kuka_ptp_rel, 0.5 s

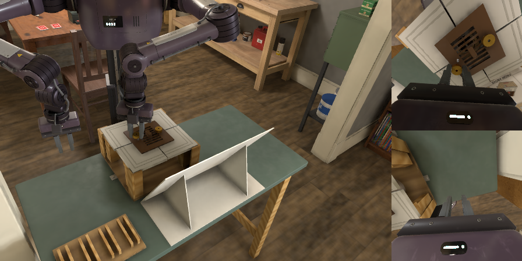R joints 80 57 -99 114 -75 -12 137, 394 -231 162, 0 1 -100, 15 -99 -1, 23. L joints 91 12 -109 103 -71 -3 159, 385 -1 177, 0 0 -100, 34 94 0, 24. Torso joints 854. Base. Camera 1190 -80 846, -73 27 -62, 28 96 8

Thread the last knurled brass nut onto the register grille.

L: PTP_REL {A1 0.02, A2 0.35, A3 -0.01, A4 0.34, A5 -0.01, A6 -0.09, A7 -0.02}
L: GRIP(15.4)
